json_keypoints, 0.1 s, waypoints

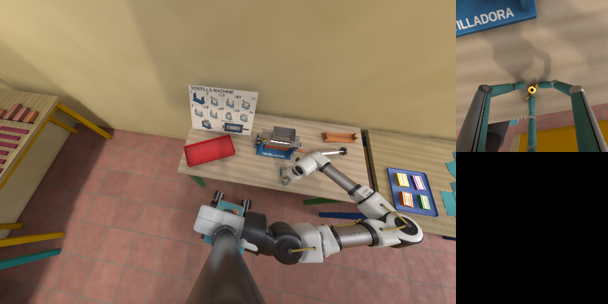R 379 -290 12, 0 0 -100, -58 -82 0, 34, tips 0 -24 200, 20 12 199, -20 11 199. Base. Camera 82 6 1018, 35 11 -93, 28 -96 -1
{"arm": {"points": [379.3, -289.8, 132.3, 394.4, -267.6, 12.3, 363.4, -311.5, 12.3], "thumb": [0.0, -23.6, 199.6], "index": [20.4, 11.7, 199.2], "middle": [-19.7, 11.1, 199.0]}, "base": [0.0, 0.0, 0.000]}

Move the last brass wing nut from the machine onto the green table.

{"arm": {"points": [379.0, -290.2, 138.5, 395.0, -267.3, 18.5, 362.3, -312.6, 18.6], "thumb": [0.0, -24.7, 199.6], "index": [21.9, 12.3, 199.1], "middle": [-21.2, 12.0, 199.0]}, "base": [0.0, -0.1, 0.000]}
